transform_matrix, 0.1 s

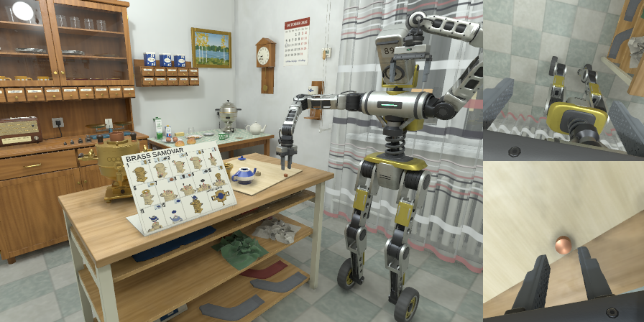R 407 -383 63, 0 0 -100, -99 15 0, 34. L 307 148 528, 0 0 -100, 0 -100 0, 110. Base. Camera 1544 653 524, -60 -75 -27, -78 62 -1
right matrix: -0.152 -0.988 0.000 0.407 -0.988 0.152 0.000 -0.383 0.000 0.000 -1.000 0.063; gripper: 0.034
left matrix: 1.000 0.000 -0.001 0.307 0.000 -1.000 0.001 0.148 -0.001 -0.001 -1.000 0.528; gripper: 0.110
base: 0.000 0.000 0.000

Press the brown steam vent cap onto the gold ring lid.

right matrix: -0.154 -0.988 0.001 0.407 -0.988 0.154 0.000 -0.384 0.000 -0.001 -1.000 0.037
